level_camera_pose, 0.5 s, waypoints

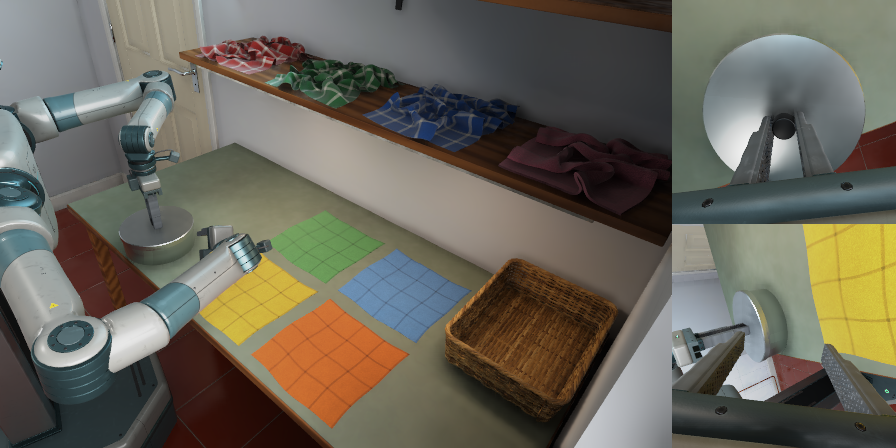R -302 735 881, -50 57 65, 11 79 -60, 99. L -496 781 1086, 0 100 0, 54 0 -84, 27. Base. Camera 1647, 2 58 81, 100 -4 0
R424684470450557565511579440099 L376695522500600500554500416027 B500500500

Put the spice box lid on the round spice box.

L376694522500600500554500416000
